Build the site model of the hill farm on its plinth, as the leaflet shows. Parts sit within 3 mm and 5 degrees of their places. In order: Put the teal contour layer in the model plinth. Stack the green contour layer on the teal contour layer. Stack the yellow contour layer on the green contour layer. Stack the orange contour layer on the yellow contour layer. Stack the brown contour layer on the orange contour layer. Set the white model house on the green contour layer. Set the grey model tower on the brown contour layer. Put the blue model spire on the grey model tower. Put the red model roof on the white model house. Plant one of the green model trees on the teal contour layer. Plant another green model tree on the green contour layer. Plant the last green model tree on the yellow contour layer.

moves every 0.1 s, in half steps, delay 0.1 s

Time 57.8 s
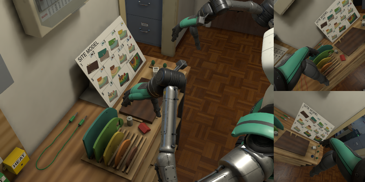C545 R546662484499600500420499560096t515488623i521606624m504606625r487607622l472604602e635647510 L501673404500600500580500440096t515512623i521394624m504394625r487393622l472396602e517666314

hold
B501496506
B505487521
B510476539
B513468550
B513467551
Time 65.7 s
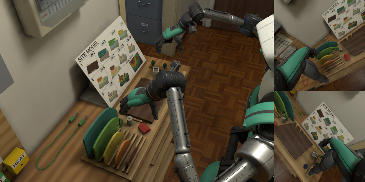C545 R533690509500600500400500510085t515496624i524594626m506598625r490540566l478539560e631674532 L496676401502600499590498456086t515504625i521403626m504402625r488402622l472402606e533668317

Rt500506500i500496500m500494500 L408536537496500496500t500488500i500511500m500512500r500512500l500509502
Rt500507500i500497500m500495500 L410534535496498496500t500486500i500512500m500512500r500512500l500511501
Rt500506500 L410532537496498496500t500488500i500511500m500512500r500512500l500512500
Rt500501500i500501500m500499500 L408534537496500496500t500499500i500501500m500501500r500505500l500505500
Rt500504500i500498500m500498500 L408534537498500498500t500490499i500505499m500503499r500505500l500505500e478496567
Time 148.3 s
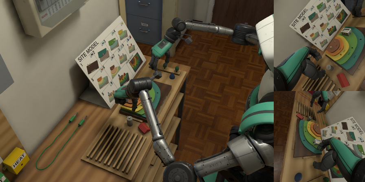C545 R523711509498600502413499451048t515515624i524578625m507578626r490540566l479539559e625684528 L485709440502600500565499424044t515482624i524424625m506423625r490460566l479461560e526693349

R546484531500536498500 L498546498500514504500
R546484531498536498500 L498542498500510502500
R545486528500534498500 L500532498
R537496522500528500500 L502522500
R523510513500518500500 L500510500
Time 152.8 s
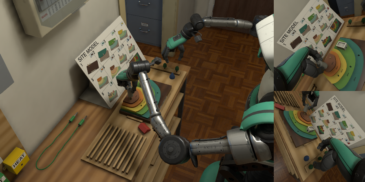C545 R539710519500600502400500492048t515515624i524578625m507578626r490540566l479539559e645677532 L486709466500600499557499418020t515471624i524436625m506434625r490459561l479460555e525690371

hold
hold
hold
L500504500502500502500
L500508500
L500510498500500502500
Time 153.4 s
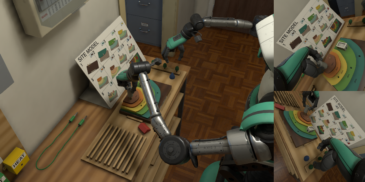C545 R539710519500600502400500492048t515515624i524578625m507578626r490540566l479539559e645677532 L486710467499600500557501418020t515471624i524436625m506434625r490459561l479460555e525691371

L500510498500500502500
L500508500
L500506500
L500506500
L500508500
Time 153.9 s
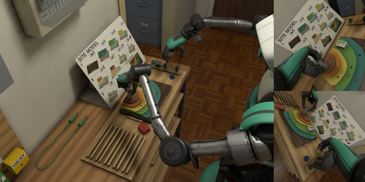C545 R539710519500600502400500492048t515515624i524578625m507578626r490540566l479539559e645677532 L486713467498600500557501418020t515471624i524436625m506434625r490459561l479460555e525692370

L500510498
L502510498
L502508500
L500508500
L500506500
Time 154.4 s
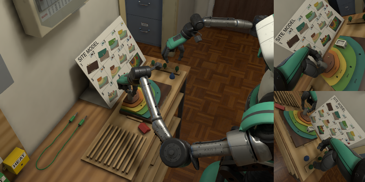C545 R539710519500600502400500492048t515515624i524578625m507578626r490540566l479539559e645677532 L486715467498600500557501418020t515471624i524436625m506434625r490459561l479460555e526693370

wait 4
Lt500498500i500501500m500501500
Lt500500501i500499500m500501500
Lt500501500m500499500
Lt500502500i500498500m500498500
Lt500502499i500497500m500497500
Lt500503500i500497500m500497500
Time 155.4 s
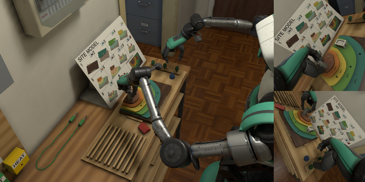C545 R539710519500600502400500492048t515515624i524578625m507578626r490540566l479539559e645677532 L486716467498600500557501418024t515472624i524435625m506433625r490459561l479460555e526693370

Lt500509500i500491500m500492500r500500502l500500502
Li500491500m500492500
Lt500507500r500501503
Lr500500502l500500502
Lr500500502
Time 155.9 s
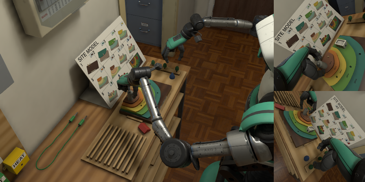C545 R539710519500600502400500492048t515515624i524578625m507578626r490540566l479539559e645677532 L486716467498600500557501418043t515482624i524424625m506424625r490460564l479460558e526693370

Lr500500502
Ll500501501
hold
L500484500
L500458500
R500506498500506500500 L507444484
R500518498500514502500 L520450457500498500500
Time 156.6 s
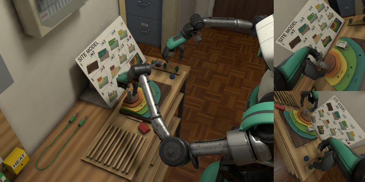C545 R539710519500600502400500492048t515515624i524578625m507578626r490540566l479539559e645677532 L486710466498600500557501418043t515482624i524424625m506424625r490460566l478461559e525692370

R500528498500520502500 L528468431
R502536496498526500500 L535488416500498498500
R500540496498526500500 L537502410
R500540498500524500500 L539508408498498498500
R500536498500518500500 L537508414498496498500
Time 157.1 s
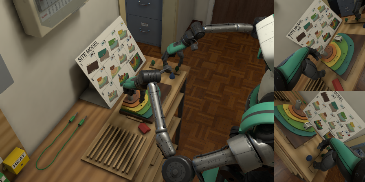C545 R539719518500600500401500513048t515515624i524578625m507578626r490540566l479539559e646678531 L495705447498600501558502419043t515482624i524424625m506424625r490460566l478461559e526694354

R500530498 L534508422
R500520500 L525514443
R500510500 L512522469498500498500e512498463
L505522488
hold
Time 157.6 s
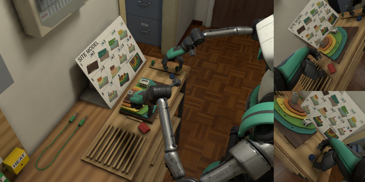C545 R539725518499600500402499518048t515515624i524578625m507578626r490540566l479539559e646680531 L501709432499600500559501420043t515482624i524424625m506424625r490460566l478461559e531695336

L500504500
hold
hold
hold
R500514500
R500528500
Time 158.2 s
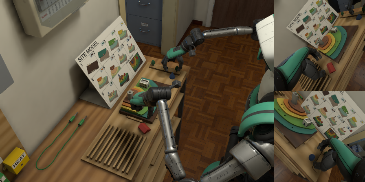C545 R539725518499600500402499518048t515515624i524578625m507578626r490540566l479539559e646680531 L501710432499600500559500419043t515482624i524424625m506424625r490460566l478461559e531696335

R500532500
R500532500e502500500
R502532500
R502528500
R500522500
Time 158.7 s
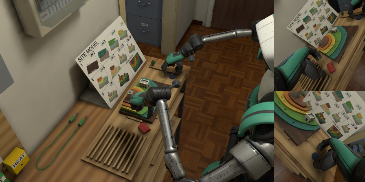C545 R539734518500600500402500518048t515515624i524578625m507578626r490540566l479539559e646681530 L501710432499600500559500419043t515482624i524424625m506424625r490460566l478461559e531695336

R500516500
R500508500
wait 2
Rt500503500i500497500m499497500
Rt500508500i500492500m500491500
Rt500512500i500488500m500488500
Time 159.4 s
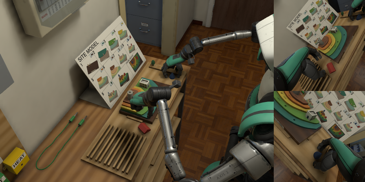C545 R539737518500600500402500518047t515516624i524578625m507577625r490540566l479539559e646683530 L501710432499600500559500419043t515482624i524424625m506424625r490460566l478461559e531696336

Rt500511500i500488500m500489500
Rt500503500i500495500m500494500
Rt500499500m500499500
Rt500503499i499498499m500498499r500500499l500500499
Rt500505499m500499499r500500497l500500498
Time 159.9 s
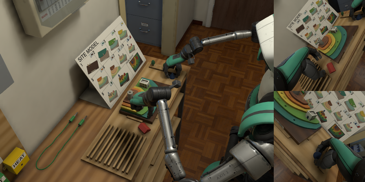C545 R539737518500600500402500518026t515524625i524566626m507566626r490540566l479539559e646683530 L501710432499600500559500419043t515482624i524424625m506424625r490460566l478461559e531696336

Ri499497499m500498499l501500497
Rr500500497
R500496500r500501498l500501498
R500476500i500498500r500501498
R496454496
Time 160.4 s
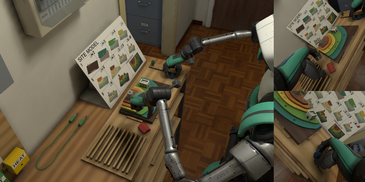C545 R539737518500600500402500518025t515525624i523566625m507565625r490540563l479539556e646683530 L501710432499600500559500419043t515482624i524424625m506424625r490460566l478461559e531696336

R477446477502498500500
R456450458500494500500
R437456443500490500500
R427462434500490500500
R424466428500490500500
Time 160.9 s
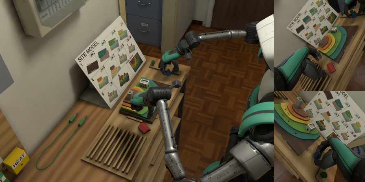C545 R530724510499600500401499514025t515525624i524566625m507565625r490541561l478540556e637685530 L501710432499600500559500420043t515482624i524424625m506424625r490460566l478461559e531695336

R424466428500490500500
R424466428502490502500e405502473
R426466428502490502500
R426464430500488500500
R426464430500488500500
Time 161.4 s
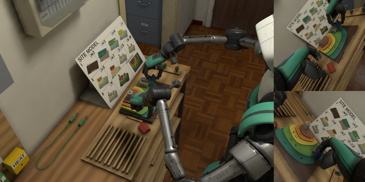C545 R510715491499600501400499505025t515525624i524566625m507565625r490541561l478540556e611688522 L501710432499600500559500419043t515482624i524424625m506424625r490460566l478461559e531696336

R426466430500490502500
R426466430500490502500
R429468434500490502500
R439474443500492502500
R458492462500496502500
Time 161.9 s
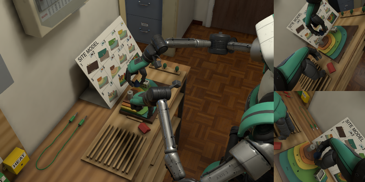C545 R490706472500600501400500494025t515525624i524566625m507565625r490541561l478540556e588683508 L501710432499600500559500420043t515482624i524424625m506424625r490460566l478461559e531696336

R479508481500498502500
R492510494
hold
R500500500t501505499r500500499l501500499
hold
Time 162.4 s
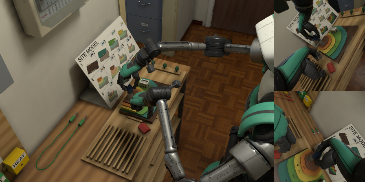C545 R484706466499600501400499492025t515525624i524566625m507565625r490541561l478540556e583682502 L501710432499600500559500419043t515482624i524424625m506424625r490460566l478461559e531696336

hold
hold
R500504502
R500508502498500498500
R500510502
R500508500498500498500
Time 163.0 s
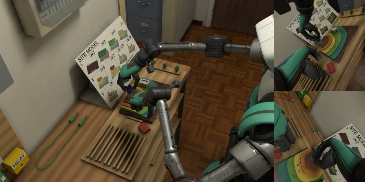C545 R484708466500600500400500492025t515526624i524566626m507565625r490541561l479540555e583682502 L501710432499600500559500420043t515482624i524424625m506424625r490460566l478461559e531696336

R502508500498500498500
R502506500
R500506500
R500506500
R500508500e502496504
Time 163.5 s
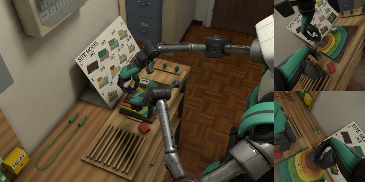C545 R484710466501600499400501492025t515526624i524566626m507565625r490541561l479540555e583683501 L501710432499600500559500420043t515482624i524424625m506424625r490460566l478461559e531696336

R500506500
R502504500
hold
R500500500
hold
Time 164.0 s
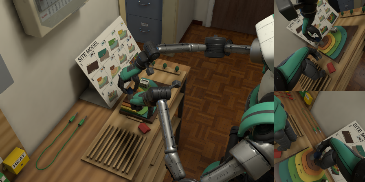C545 R484711466501600499400501492024t515526624i524566626m507565625r490541561l479540555e584683502 L501710432499600500559500419043t515482624i524424625m506424625r490460566l478461559e531696336

hold
hold
Rt500502500i500499500m500499500 Lt500506500i500494500m500494500
Rt500501500i500499500m500499500 Lt500511500i500489500m500489500
Rt500499500i500501500m500501500
Rt500498500i500502500m500502500
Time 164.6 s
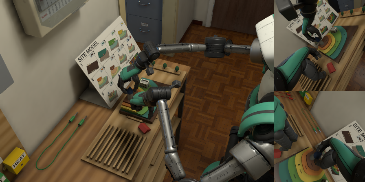C545 R484711466501600499400501492025t515525624i524566626m507565626r490541561l479540555e583683502 L501710432499600500559500419058t515489624i524417625m506416625r490460566l478461559e531696336

Rt500497500i500503500m500503500
Rt500497500i500503500m500503500
Rt500492500i500509500m500510500r500500502l500500502
Rt500492500i500510500m500510500l500499502
Rt500494500r500500504l500498503
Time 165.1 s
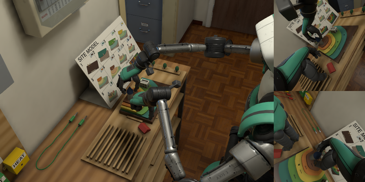C545 R484711466501600499400501492038t515520624i524573626m507573626r490541562l479540556e583683502 L501710432499600500559500419065t515493624i524413625m506413625r490460566l478461559e531696336

Rr500500502l500499503
Rr500500502l500500502
Rr500500502
Rl501500501
hold
R502482500
R502454502
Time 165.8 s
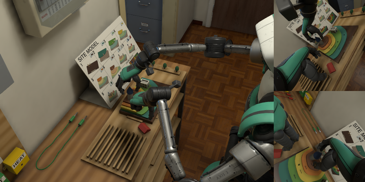C545 R484711466501600499400501492048t515515624i524579626m507578626r490540566l479539559e583682502 L501710432499600500559500419065t515493624i524413625m506413625r490460566l478461559e531696336

R513444523
R531460554
R548482581
R553498593
R555506597
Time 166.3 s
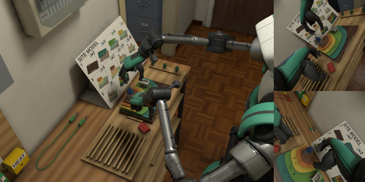C545 R490701476500600499400500492048t515515624i524579626m507578626r490540566l479539559e588680509 L501710431499600500559500419065t515493624i524413625m506413625r490460566l478461559e531696336

R555508595
R553506593e568500546
R553506593502500500500
R555506595 L500512500
R555508595 L500538500
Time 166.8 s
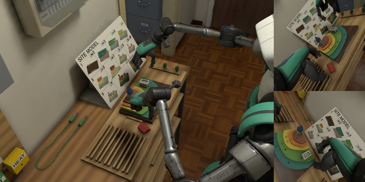C545 R504703502500600500400500492048t515515624i524579626m507578626r490540566l479539559e606682522 L501710432499600500559500419065t515493624i524413625m506413625r490460566l478461559e531696336

R553508593 L500558500
R553506593 L500566500498500498500
R551506591500500500500 L500558500
R549508585 L500542500
R539514564 L500524500
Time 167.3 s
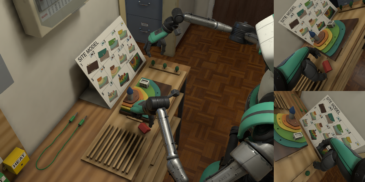C545 R518705528500600500400500492048t515515624i524579626m507578626r490540566l479539559e622682528 L501724432500600499559499420065t515493624i524413625m506413625r490460566l478461559e535700334

R520524535
R507522514 L500502500
hold
R500502500 L500500500
hold
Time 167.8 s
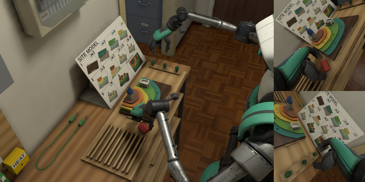C545 R524710538500600500400500492048t515515624i524579626m507578626r490540566l479539559e628682529 L501727432500600499559499420065t515493624i524413625m506413625r490460566l478461559e535701333

hold
hold
L500514498
L500528498
L500534498
L500532500
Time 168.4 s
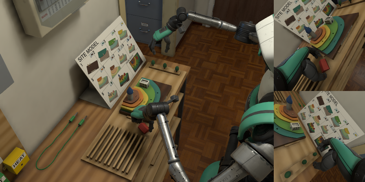C545 R524710537500600500400500492048t515515624i524579626m507578626r490540566l479539559e628683529 L501731432500600499559499419065t515493624i524413625m506413625r490460566l478461559e536702333

L500526500
L502518500
L500510500
hold
L500502500500500500500
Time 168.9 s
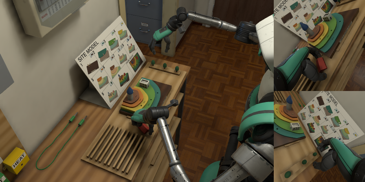C545 R524710537500600500400500492048t515515624i524579626m507578626r490540566l479539559e628682529 L501736432500600500559500419065t515493624i524414625m506413625r490460566l478461559e538703332

Li500499501
Lt500496500i500504501m500503500
Lt500490500i500509500m500508500
L500504498t500487500i500511500m500512500
Lt500489500i500511500m500512500
Lt500498500i500501500m500501500
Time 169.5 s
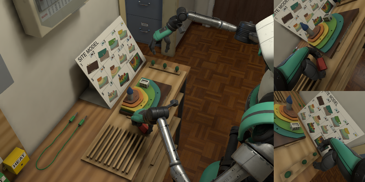C545 R524710538500600500400500492048t515515624i524579626m507578626r490540566l479539559e628683529 L501736432500600500559500419046t515483624i524422625m506422625r490460566l478461559e538703332

Lt500498500i500499500m500500499r500500498l501500498
Lr500500497
Lt500496499i499503499m500503499l501500497
L500494500r500500497
L500466500i500502500l500499498
L500432502r499499498
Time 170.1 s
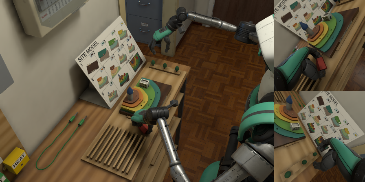C545 R523710537500600500400500492048t515515624i524579626m507578626r490540566l479539559e628683529 L501736432500600500559499419045t515483624i523423625m506422625r491460563l479461556e538703332

L500410500m500502500
L502402504
L501406520500496500500
L502418542500490500500e467476560
L504454572500484500500e469484584
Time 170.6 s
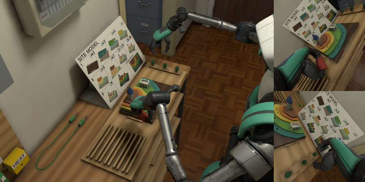C545 R524710537500600500400500492048t515515624i524579626m507578626r490540566l479539559e628682529 L501714433500600500560500420045t515483624i524422626m506422625r490459561l479460555e532698337

L505488596500480500500
L506508606500476500500
L506512608500476500500
L506516608500476502500
L504516606500476502500
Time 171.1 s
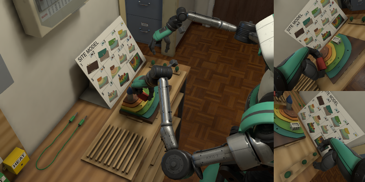C545 R523710538500600500400500492048t515515624i524579626m507578626r490540566l479539559e628682529 L502709458501600499574499433045t515483624i524422626m506422625r490459561l479460555e527696364

L504516606502476502500
L506516606502476502500
L507516599502478502500
L503516584502480502500e528462582
L501520556502486502500e513462549
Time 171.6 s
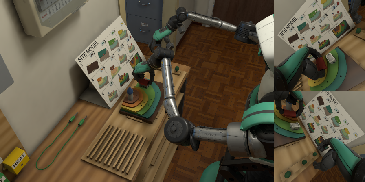C545 R523710538500600500400500492048t515515624i524579626m507578626r490540566l479539559e628682529 L503713486501600499587499450045t515483624i524422626m506422625r490459561l479460555e532691393

L500522528e503476520
L499518510502498500500e498488504
L498506502e494490498
Le492490496
hold
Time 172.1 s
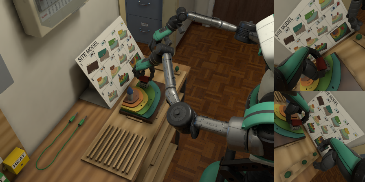C545 R523710537500600500400500492048t515515624i524579626m507578626r490540566l479539559e628682529 L503718494500600500590500456045t515483624i524422626m506422625r490459561l479460555e534684399

hold
hold
L500504500e498494500
L500508502e496490500
L498508502500500502500e496490500
